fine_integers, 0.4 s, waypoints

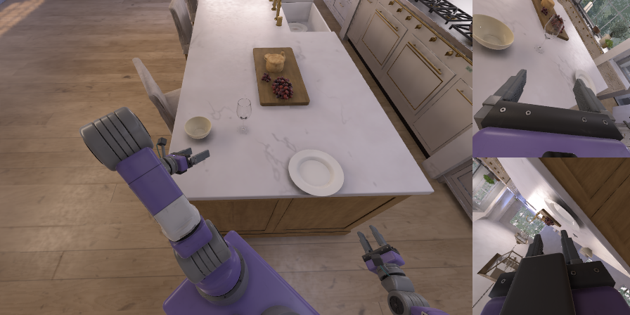R 478 -169 1064, 70 63 -34, -59 24 -77, 38. L 258 490 1147, 91 5 -41, 24 -87 44, 94. Camera 21 49 1816, 41 39 -83, 69 -73 0
47802,-16892,106390,-14359,12724,-1602,3816,25818,49007,114708,23588,6665,15512,9400

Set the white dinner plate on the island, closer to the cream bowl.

50646,-2563,100276,-16068,9384,-6000,3816,25828,49022,114695,23583,6663,15513,9400
